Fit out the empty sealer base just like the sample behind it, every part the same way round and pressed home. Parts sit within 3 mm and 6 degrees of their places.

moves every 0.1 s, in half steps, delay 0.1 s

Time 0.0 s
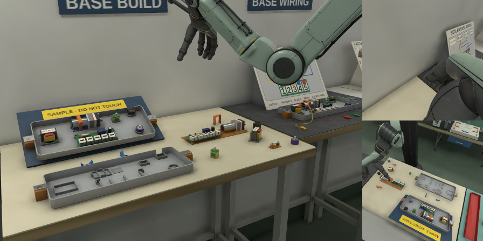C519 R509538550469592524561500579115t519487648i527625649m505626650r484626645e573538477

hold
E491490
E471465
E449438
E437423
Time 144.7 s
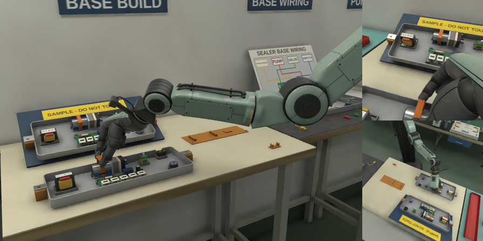C519 R441598460454586480456498590018t519529648i520579650m509554576r486552568e570553436

R500512500503498500500
R501510502501498502500
hold
hold
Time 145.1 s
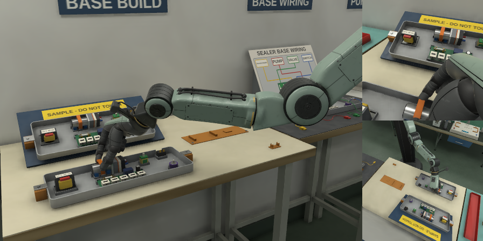C519 R441600460454586480455497589018t519528648i520578650m509554576r486552568e571553436

hold
R500504500t503525493i504477492
R500508500503498500500t503531491i505471490
R501512502503496500500i505470489
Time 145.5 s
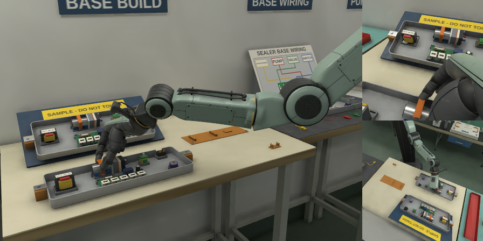C519 R441600460454586480455496589018t520529648i521578650m509554576r486552568e571553436

R501516502
R501524502502496499500t502532490i505471489
R503530500502496499500
R504534502502498499500
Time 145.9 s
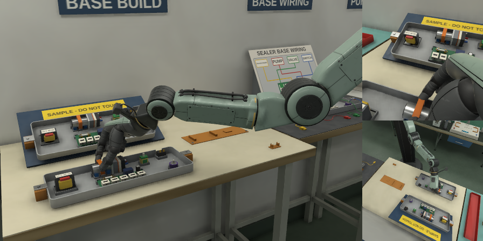C519 R441601460453586480452494587018t522529648i521578650m509554576r486552568e571554437

R501534502
R501534502
R501532502
R500522500499502496500
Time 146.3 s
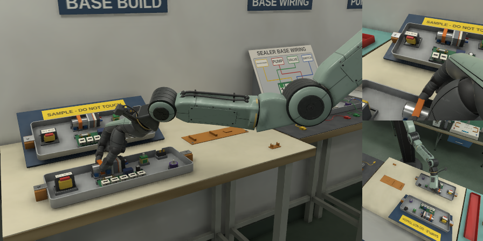C519 R441601460452585480451493587017t523529648i521578650m509554576r486552568e572554437

R500510500498506494500
R500504500497508495500
R500498500495508496500
R500498500498506497500
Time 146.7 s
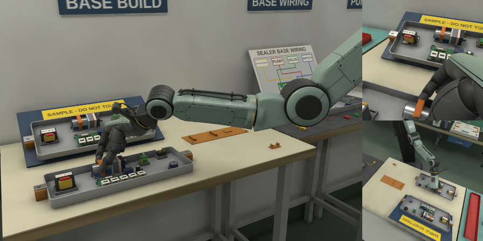C519 R441601460453586480455497589017t521529648i520578650m509554576r486552568e571554437

hold
Rt504531491
hold
Rt503524494i504477493
R502498499t501508498i501492498
R502496499t499500500i500501500
R500492497t500499500
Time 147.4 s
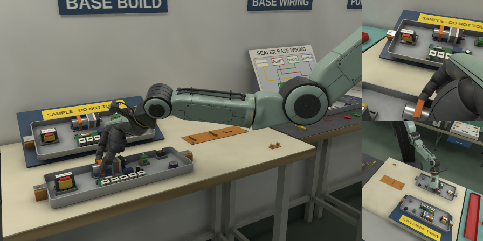C519 R441600460454587480456498590019t520528648i521579650m509554576r486552568e570553436

R502486496
R505476497t500499500i500500499
R507468495t500497500i500501500
R515466490t500494500i499507500m500499504r500498503
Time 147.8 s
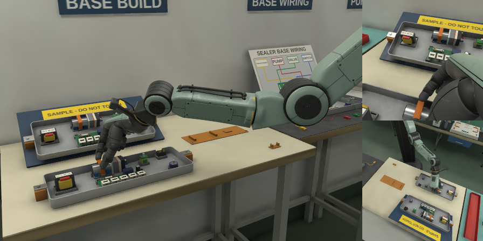C519 R442596459454587480456497590021t520527648i520580649m509554576r486552568e571554436

R523466484t500493500i499510500m500498508r501497507
R523476484t500496500m499498509r501497508
R519488489t500499500i500504500m499500507r500499507
R511496495m499501506r500499505
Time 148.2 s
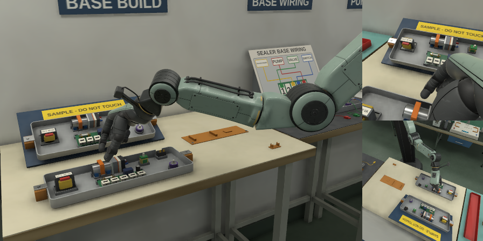C519 R446590456454586480456497590031t519521648i519590650m508551584r487549575e575557434

Rm500501504
Rr500500502
hold
R500498500t500498500i500502500
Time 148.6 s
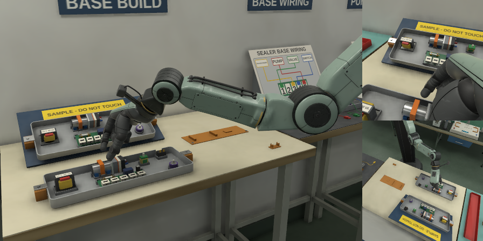C519 R447590456454587480456498590031t520521648i520591650m508552589r486548579e575558434

R503486500t500495500i500506500
R510472500500500503500t500491500i500509500
R526462499498500504500t500489500i500511500
R545456498496500505500t500489500i500511500
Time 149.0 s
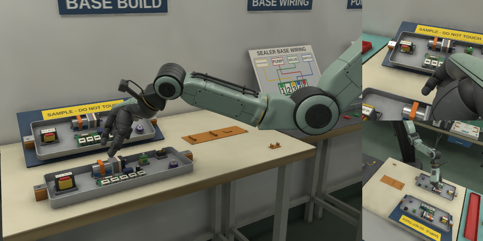C519 R450584455452586479456497590044t519513648i520600650m508552589r486549580e577560434

R567460497495500506500t500489500i500511500
R583468496493500507500i500507500
R587480495494498509500
R586494493492498510500
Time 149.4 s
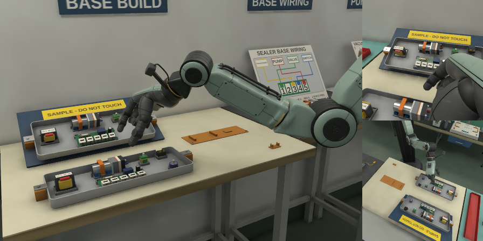C519 R464577455448582477457498590060t519503648i520610650m508553589r486549580e587566434

R579504494493500507500
R565510496495500506500
R549510497496500505500
R535508497495500503500
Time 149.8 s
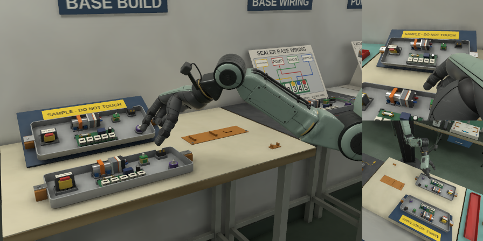C519 R481578453443577473457499590060t519502648i520611650m508553589r486549580e606576433

R519506499
hold
R500500500
hold
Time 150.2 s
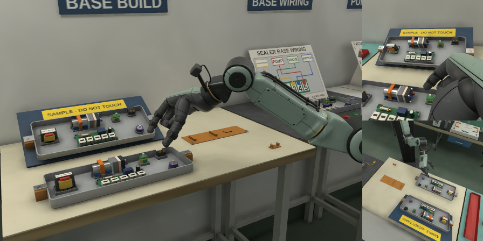C519 R483578453442576472457500590060t519502648i520611650m508553589r486549580e609577433

hold
hold
hold
hold
